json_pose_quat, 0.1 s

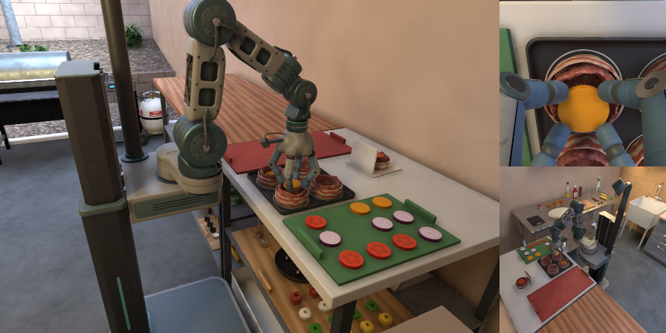R 352 -169 66, 0 0 -100, 70 71 0, 47, tips 0 -32 157, 34 0 157, 0 33 157, -33 0 157. Base. Camera -99 -903 527, 35 83 -44, 92 -39 1
{"arm": {"position": [0.352, -0.169, 0.066], "rotation": [0.000, 0.379, 0.925, -0.001], "gripper": 0.047, "thumb": [0.000, -0.032, 0.157], "index": [0.034, 0.000, 0.157], "middle": [0.000, 0.033, 0.157], "ring": [-0.033, 0.000, 0.157]}, "base": [0.000, 0.000, 0.000]}

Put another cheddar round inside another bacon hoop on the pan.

{"arm": {"position": [0.353, -0.169, 0.066], "gripper": 0.032, "thumb": [0.000, -0.030, 0.156], "index": [0.029, 0.000, 0.155], "middle": [0.001, 0.028, 0.155], "ring": [-0.028, 0.000, 0.156]}}
